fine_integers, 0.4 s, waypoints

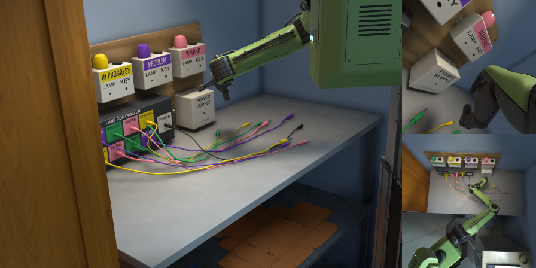R 305 -659 981, -22 -48 -85, 25 -87 43, 17, tips 17 25 106, 17 69 108, 6 44 74, -10 40 66. Base. Camera 312 955 1455, 5 -93 -36, -100 -3 -6
30473,-65919,98064,26187,2650,-3820,1661,1702,2492,10641,1713,6937,10788,647,4369,7414,-1020,3998,6556,0,0,0

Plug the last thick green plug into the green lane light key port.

31575,-66692,93342,24964,9386,-5405,1679,1694,2506,10641,1715,6943,10784,648,4371,7425,-1019,4015,6530,-2,0,0
